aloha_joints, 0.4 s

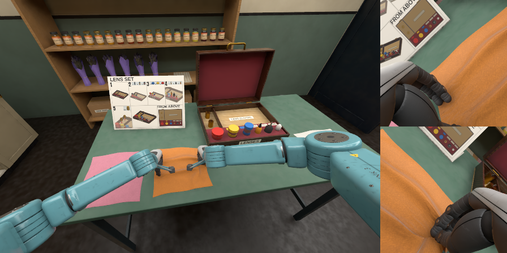R joints 73 26 -104 93 -153 62 -90, 512 -97 15, 1 0 -100, 100 1 1, 0, tips 15 50 120, 24 51 124, 5 56 125. L joints 45 25 -67 95 14 -73 65, 506 100 15, 0 0 -100, -100 0 0, 40, tips 15 -17 125, 21 -68 125, 4 -76 125. Torso joints 372. Base. Head -5 42. Camera 129 -7 595, 74 -6 -67, -9 -100 0
[0.793, 0.442, -1.168, 1.655, 0.239, -1.275, 1.134, 0.42, 0.015, -0.017, 0.125, 0.021, -0.068, 0.125, 0.004, -0.076, 0.125, 1.277, 0.462, -1.822, 1.626, -2.666, 1.089, -1.563, 0.00, 0.015, 0.050, 0.120, 0.024, 0.051, 0.124, 0.005, 0.056, 0.125, 0.372, 0.000, 0.000, 0.000, -0.086, 0.734]

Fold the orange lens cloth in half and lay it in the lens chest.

[0.787, 0.441, -1.172, 1.646, 0.234, -1.264, 1.136, 0.31, 0.016, -0.025, 0.124, 0.021, -0.061, 0.125, 0.004, -0.073, 0.125, 1.275, 0.461, -1.822, 1.622, -2.665, 1.085, -1.564, 0.00, 0.018, 0.066, 0.112, 0.020, 0.037, 0.117, 0.005, 0.047, 0.120, 0.372, 0.000, 0.000, 0.000, -0.084, 0.733]
